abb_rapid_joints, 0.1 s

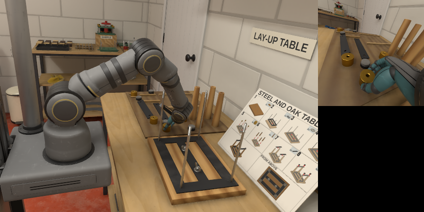R joints 1 53 19 93 62 31 -78, 486 254 32, -34 36 -87, 73 68 0, 32, tips 13 16 104, 20 61 106, 5 60 105. Torso joints 582. Base. Camera 90 -668 571, 32 86 -40, 95 -31 9
MoveAbsJ [0.7,52.9,18.6,93.4,62.3,31.2,-78.3], vmax, fine, tool0;
g_MoveTo 32.0;
Set_thumb [12.7,16.2,104.3];
Set_index [19.9,61.1,105.7];
Set_middle [5.4,60.4,105.4];
Set_torso [582.2];
Set_base [0.0,0.0,0.0];

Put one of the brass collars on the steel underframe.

MoveAbsJ [0.3,50.5,18.2,94.3,61.7,32.0,-76.4], vmax, fine, tool0;
g_MoveTo 17.0;
Set_thumb [13.7,30.7,101.2];
Set_index [18.9,52.8,103.6];
Set_middle [5.2,52.2,102.5];
Set_base [0.1,0.0,0.0];
